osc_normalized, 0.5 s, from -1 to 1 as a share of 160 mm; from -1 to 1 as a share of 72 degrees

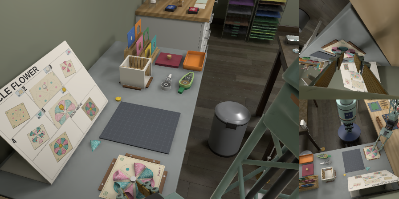R 803 213 40, 57 -59 -57, 72 70 -1, 45. Camera 656 559 666, 22 -75 -62, -96 -28 1

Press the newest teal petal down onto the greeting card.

[0.002, -0.001, 0.001, 0.000, 0.000, 0.000, 0.49]
